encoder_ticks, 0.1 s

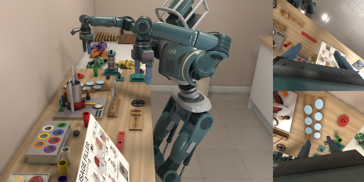R joints 127 64 -120 74 -76 98 -8, 474 -483 258, 0 0 -100, 27 -96 0, 54. L joints -21 129 43 92 -52 102 -152, 400 338 389, 0 0 -100, 0 100 0, 110. Torso joints 408. Base. Camera 797 1312 826, -32 -84 -43, -94 35 1
3495,2776,687,2891,1181,3166,1951,54,1809,3516,2542,3097,1453,3214,321,110,408,0,0,2048

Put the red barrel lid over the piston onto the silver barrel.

3489,2786,686,2890,1176,3149,1967,54,1809,3516,2542,3097,1453,3214,322,110,408,0,0,2048
